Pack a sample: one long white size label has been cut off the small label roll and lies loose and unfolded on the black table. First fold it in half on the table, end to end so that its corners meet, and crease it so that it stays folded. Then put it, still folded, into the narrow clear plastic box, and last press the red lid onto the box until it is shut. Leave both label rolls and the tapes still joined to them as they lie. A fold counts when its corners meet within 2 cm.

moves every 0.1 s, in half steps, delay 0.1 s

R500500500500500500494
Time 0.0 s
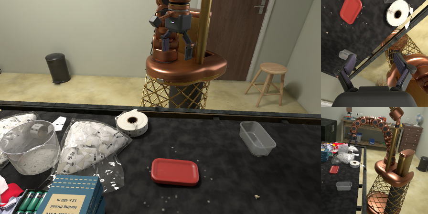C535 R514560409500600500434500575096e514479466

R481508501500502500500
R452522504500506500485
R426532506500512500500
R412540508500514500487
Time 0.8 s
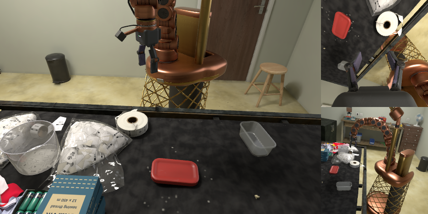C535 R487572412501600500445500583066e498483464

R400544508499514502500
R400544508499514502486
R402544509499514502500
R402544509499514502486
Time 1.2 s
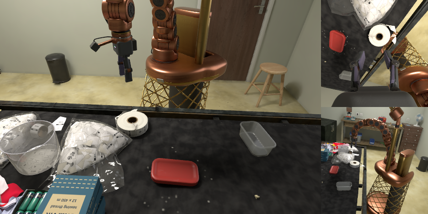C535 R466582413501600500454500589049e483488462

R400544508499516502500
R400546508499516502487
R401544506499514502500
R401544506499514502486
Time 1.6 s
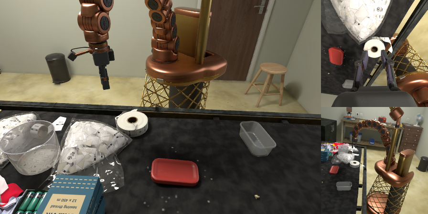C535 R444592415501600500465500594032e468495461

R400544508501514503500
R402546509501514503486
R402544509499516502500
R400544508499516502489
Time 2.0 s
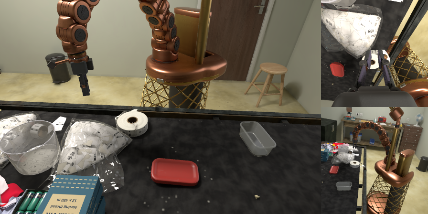C535 R423601417501600501475500597014e453504459

R403546507499514502500
R406552507499514502491
R410556507499512502500
R420564505499508502500
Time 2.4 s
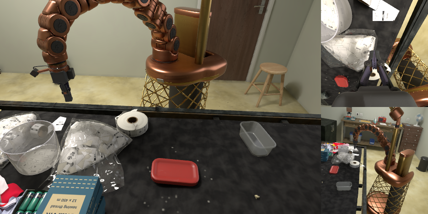C535 R403612419501600500486500599000e438516457

R428568503
R436574505499502502500
R446566503
R460556503
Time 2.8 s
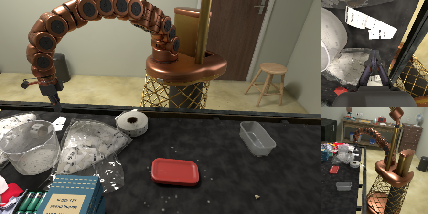C535 R388627421501600501489500599000e426532455

R473532499
R489518499
hold
hold
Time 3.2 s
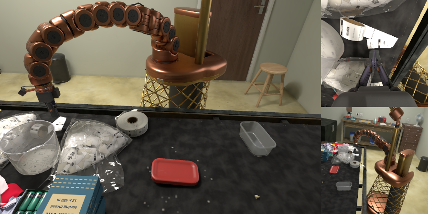C535 R383634421501600500489500599000e422541454

hold
R501502498
R503520495
R505542491
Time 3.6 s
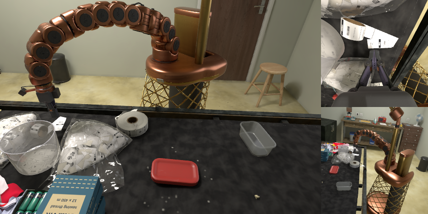C535 R383634421500600500489500599000e422541454

R508552489
R507550490
R506540494
R504530497
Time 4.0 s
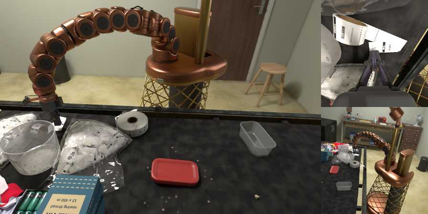C535 R384643419500600500489500599000e422548451

R501522498
R500518500
R500510500
hold
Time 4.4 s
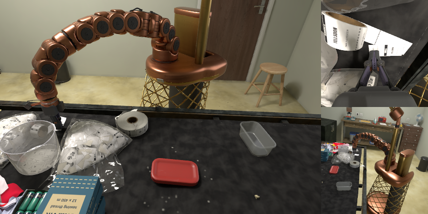C535 R385649418500600500489500599000e422552450

hold
R504506500500512500500
R510504498500524500500
R513504498500528500500
R513504498500528500500
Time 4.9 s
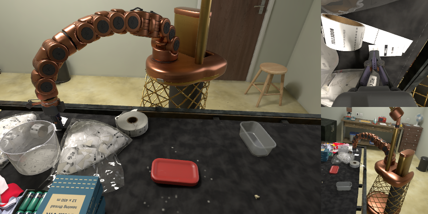C535 R386649418500600500497500600000e423552450

R513504498500530500500
R513504498500528500500
R510498498501518498500e513502498
R504492500501506498530
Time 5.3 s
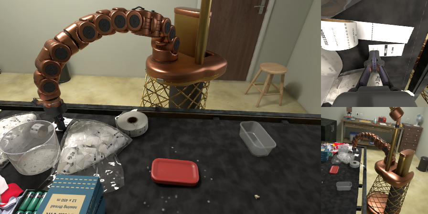C535 R388649418500600500518500598000e425551450

R499484502
R498480508500500500540
R500480518500500500540
R499484527500500500540
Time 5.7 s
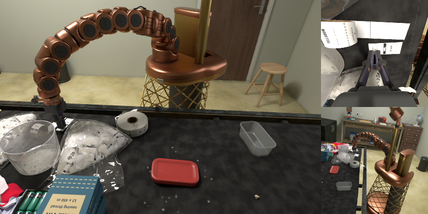C535 R389646418500600500521500598009e426549450

R498492529500500500540
R500498525500500500540
R501502519500500500540
R499502511500500500540
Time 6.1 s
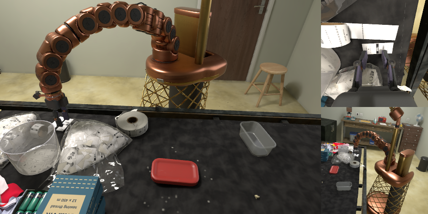C535 R389644424500600500520500598044e425544455

R498502504500500500533
hold
hold
hold
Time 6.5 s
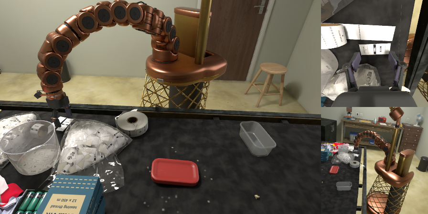C535 R389644425500600500520500598075e424544456

R499514502
R498526504
R498528504
R497520501500500500500
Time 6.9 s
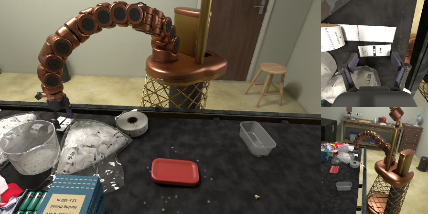C535 R389646425500600500520500598085e424546455

R498516499
R500516500
R500510500
hold
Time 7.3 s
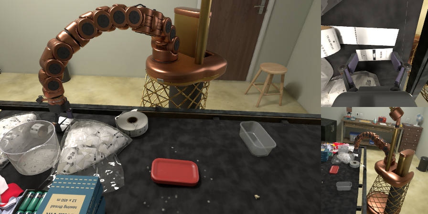C535 R388651425500600500520500598086e423549455

hold
R501504503500500500492
R501502507500500500490
R502500510500500500490
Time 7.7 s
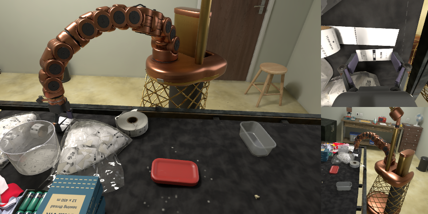C535 R388651426500600500520500598086e424549455

R503500511500500500490
R503502511501500498490
R503502511501500498490
R503502511501500498490
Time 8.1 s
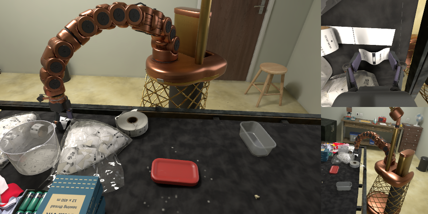C535 R388650427500600500520500598072e423547456

R503504511500498500490
R504502509500498500490
R505498507503500499490
R504498505503500499490
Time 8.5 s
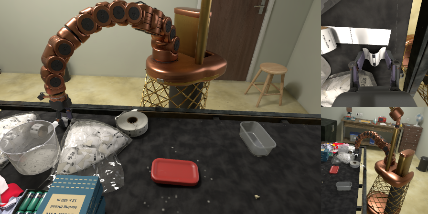C535 R389649429500600499520501598054e423546458

R504496505500500500490
R502496505500500500490
R500498504500500500490
R500500504500500500490
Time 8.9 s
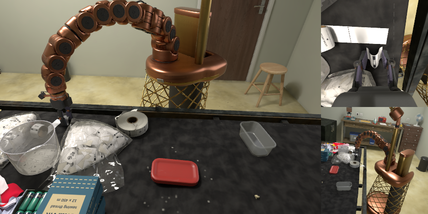C535 R389648430500600500520500598036e423545459

R502500505500500500490
R501500503500500500490
R499498502500500500490
R498498499500500500492
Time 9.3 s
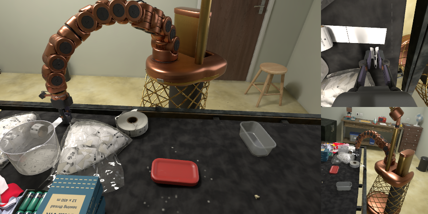C535 R390648431500600500520500598016e423544459

R498500499500500500494
hold
R500500500500500500495
hold
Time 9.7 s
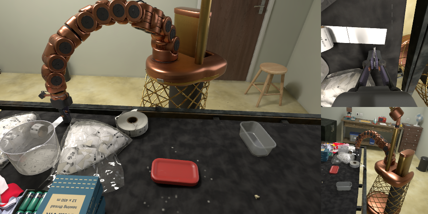C535 R389648431500600500520500598004e423544459

hold
hold
hold
hold
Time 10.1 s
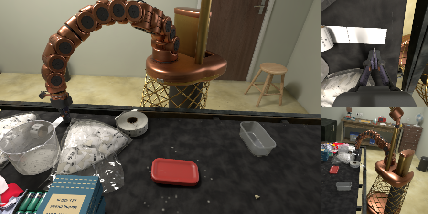C535 R389648431500600500520500598002e423544459

hold
R500500500500500500513
hold
hold
hold
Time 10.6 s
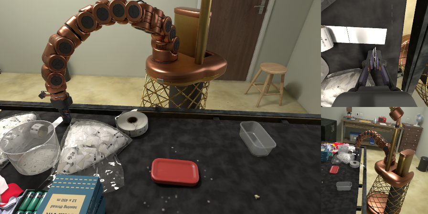C535 R389648431500600500520500598010e423544459

hold
R501492503
R501482503
R499474502
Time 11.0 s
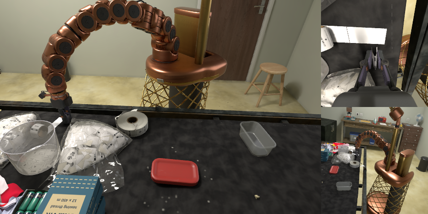C535 R389648431500600500520500598015e423544459

R500472500
R499474497
R498482490
R496492482
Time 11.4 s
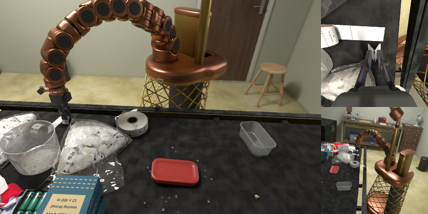C535 R389642431499600500520500598015e424539460

R494500477
R495506475
R496508473
R496508473
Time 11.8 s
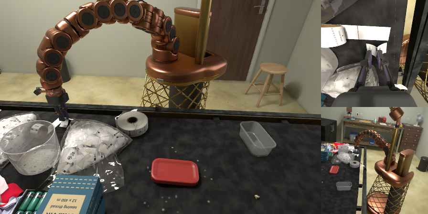C535 R388641426500600500520500598015e424542457

R496508478500500500515
R499504488
R499498497498500499530
R502492510
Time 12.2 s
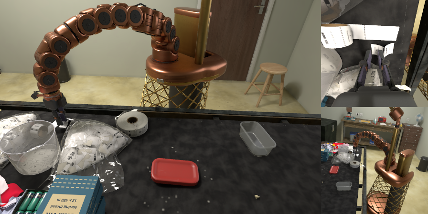C535 R388643422500600501520499598017e425545453

R502492522500500500530
R504496527
R506502526500500500500
R504502518
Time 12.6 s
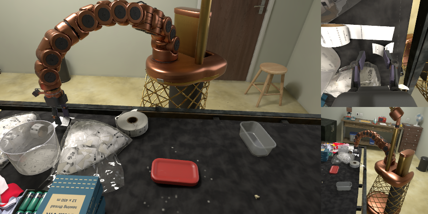C535 R388642425500600500520500598055e424542456

hold
R499500502
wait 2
R501504507500500500510
R502510513500500500521
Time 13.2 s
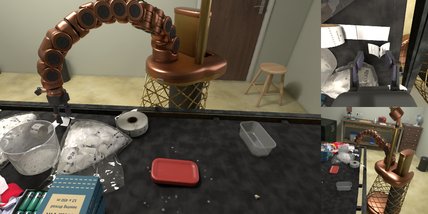C535 R389642428500600500520500598058e424541458

R501514514
R501514512500500500517
R501518512
R501524507
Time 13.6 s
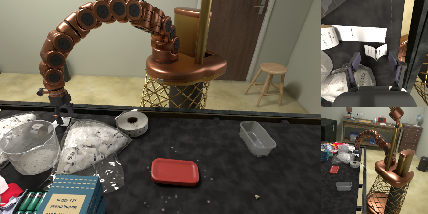C535 R389644430500600500520500598075e423542460

R500528504
R500528500
R500518500
hold
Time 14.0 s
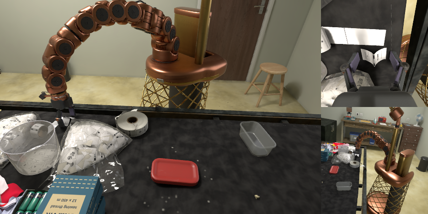C535 R389649432500600500520500598080e422546459

hold
R498500495500500500487
R497498489500500500490
R496496486500500500490
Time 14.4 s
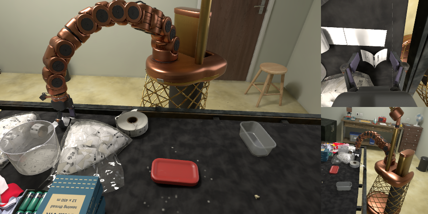C535 R389651431500600500520500598080e422546459

R498496487500500500490
R499496488500500500472
R499496488500500500461
R499498488
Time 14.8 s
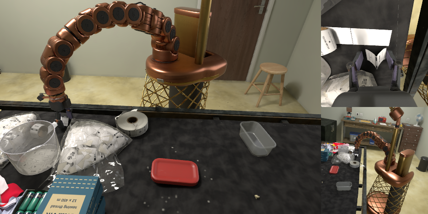C535 R388649428500600500520500598059e423547457

R500500487500500500490
R499502486500500500469
R497502485
R498500487500500500460
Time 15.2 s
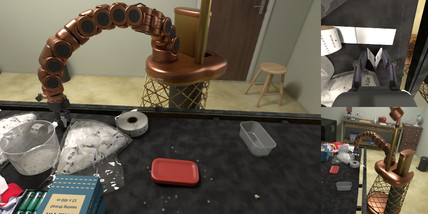C535 R388649426500600500520499598042e423548455

R498502495499498502490
R500502500498498499490
R501504503500500500490
R502504501500500500490
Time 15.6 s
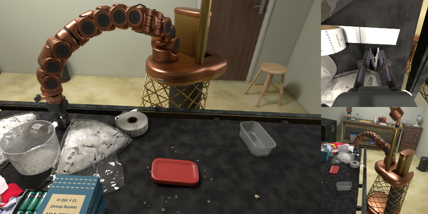C535 R388648424500600500520500598024e424548454

R502504501500500500490
R500502500500500500493
R500502500500500500493
R500502500500500500495
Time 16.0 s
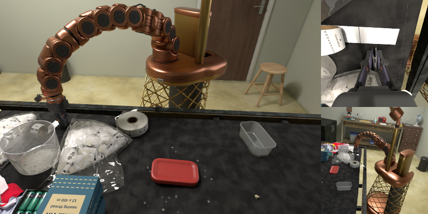C535 R388648424500600500520500598012e424548454

hold
hold
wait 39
R500500500497500501500
R499498502487500502500
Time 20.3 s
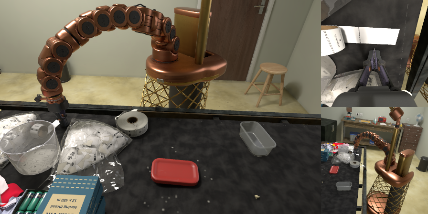C535 R388649424500600500520500598002e424548454

R500496504475500505500
R501494507469500506500
R502494508468500505500
R502492508469500504500
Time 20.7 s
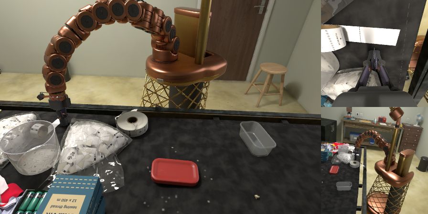C535 R388648425496599485520515597002e422544463

R502494508473500504511
R503496504485500503500
hold
hold
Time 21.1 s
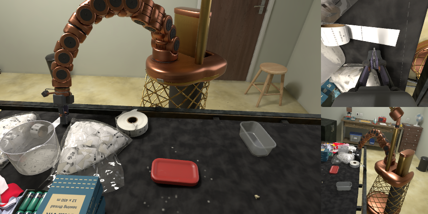C535 R388647426493594467519534592008e420542475

R501500503
R502492505
R502482510500500500513
R502480510508500498500
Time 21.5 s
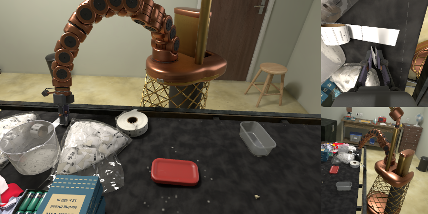C535 R388646427493594467519534592013e420541476

R502484510518500496529
R499490506528500494500
R499492502533500493535
R498496495535500494500
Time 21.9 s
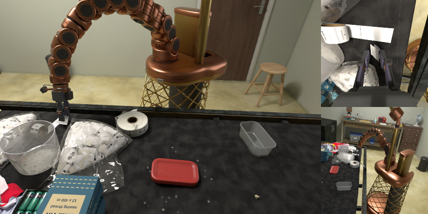C535 R389642429496598478519522596031e421537471

R499496493532500495500
R499500493520500497500
hold
R498498499502500501500
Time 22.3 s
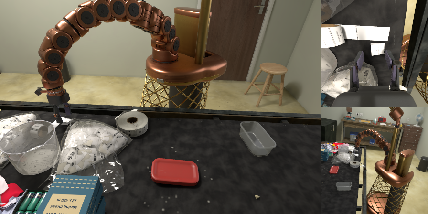C535 R389642428500600499520501598058e423540459

hold
hold
hold
R496516498
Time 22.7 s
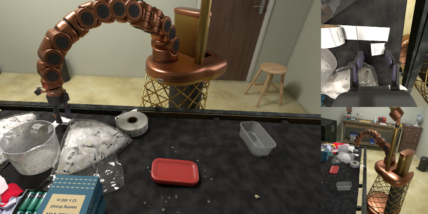C535 R388642428500600500520500598058e423541458

R494532499
R496536500
R499528502
R500522500
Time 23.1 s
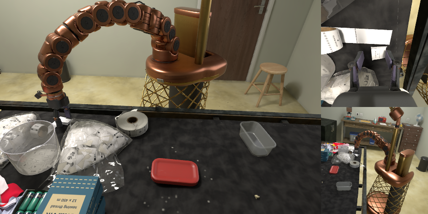C535 R387647427500600500520500598058e422545457

R500516500
R502510501
hold
hold
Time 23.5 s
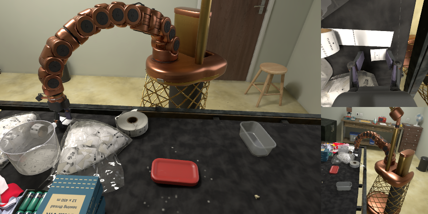C535 R387649428500600501520500598059e422547456

R501502498
R501494498
R502488501
R502484505
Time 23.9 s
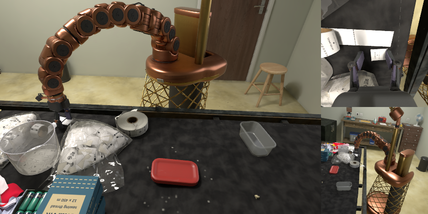C535 R387649427500600501520499598058e422547456

R504492514
R506502519
R503512515
R500516504
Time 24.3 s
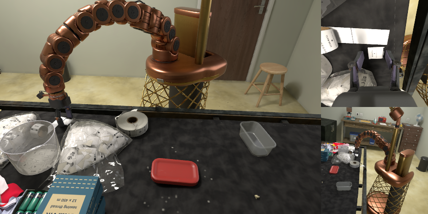C535 R388647430500600500520500598058e422544459

hold
hold
R499502502500500500492
R498502504500500500490
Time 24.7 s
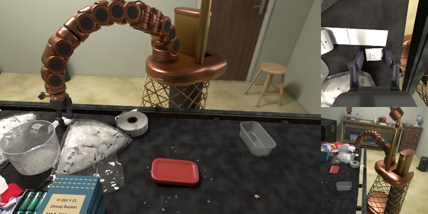C535 R389649430500600500520500598058e422545459

R500502504500502500490
R499502506500502500481
R500502504500500500500
R500502504500500500483
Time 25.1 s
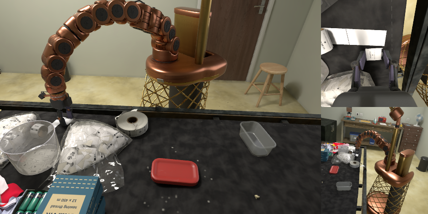C535 R389649431500600500521500598048e422544459

R500502504
R500504504500500500490
R500504504
hold
